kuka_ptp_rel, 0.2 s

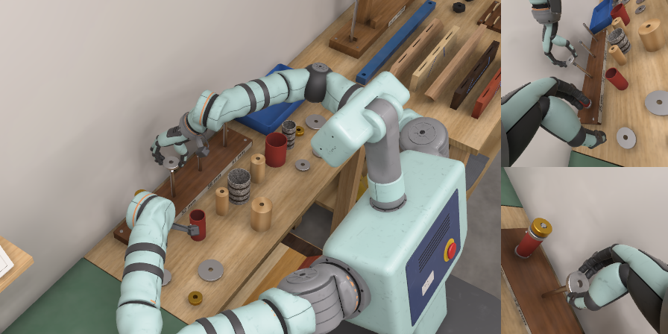R joints 99 36 -63 89 85 -91 78, 618 17 145, 2 -3 -100, 93 38 0, 34, tips 12 17 104, 18 64 105, 4 64 105. L joints 74 87 -44 124 114 -68 26, 488 201 163, 0 0 -100, -64 77 0, 48, tips 13 -9 104, 18 -69 105, 3 -70 105. Torso joints 133. Base. Camera -168 884 1350, 38 -58 -72, -82 -57 3

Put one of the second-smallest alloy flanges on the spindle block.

R: PTP_REL {A1 -0.69, A2 -0.22, A3 -0.20, A4 -0.04, A5 -0.92, A6 0.58, A7 -0.10}
R: GRIP(20.0)
L: PTP_REL {A1 0.05, A2 -0.07, A3 -0.03, A4 -0.02, A5 -0.03, A6 -0.06, A7 0.07}
L: GRIP(48.8)
